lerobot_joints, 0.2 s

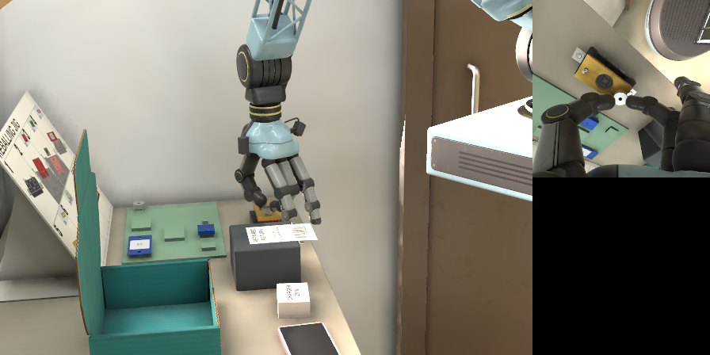R joints -72 47 -47 123 61 38 160, 502 294 56, 0 0 -100, -100 -2 0, 15, tips 0 -22 158, 30 95 176, 0 17 160, -30 95 176. Torso joints 586. Camera -705 1350 642, 72 -62 -31, -66 -75 -3
{"j1.pos": -72.4, "j2.pos": 47.2, "j3.pos": -47.5, "j4.pos": 123.5, "j5.pos": 61.4, "j6.pos": 38.0, "j7.pos": 159.6, "grip.pos": 10, "thumb_x.pos": 0.0, "thumb_y.pos": -21.5, "thumb_z.pos": 158.2, "index_x.pos": 30.3, "index_y.pos": 95.1, "index_z.pos": 176.2, "middle_x.pos": 0.0, "middle_y.pos": 17.1, "middle_z.pos": 160.1, "ring_x.pos": -30.3, "ring_y.pos": 95.5, "ring_z.pos": 175.7, "t1.pos": 586.0}

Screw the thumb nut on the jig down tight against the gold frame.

{"j1.pos": -72.3, "j2.pos": 47.3, "j3.pos": -47.3, "j4.pos": 123.5, "j5.pos": 61.5, "j6.pos": 37.8, "j7.pos": 159.3, "grip.pos": 0, "thumb_x.pos": 0.0, "thumb_y.pos": -16.6, "thumb_z.pos": 156.2, "index_x.pos": 30.3, "index_y.pos": 94.9, "index_z.pos": 176.3, "middle_x.pos": 0.0, "middle_y.pos": 10.0, "middle_z.pos": 157.1, "ring_x.pos": -30.3, "ring_y.pos": 95.3, "ring_z.pos": 175.8, "t1.pos": 585.9}
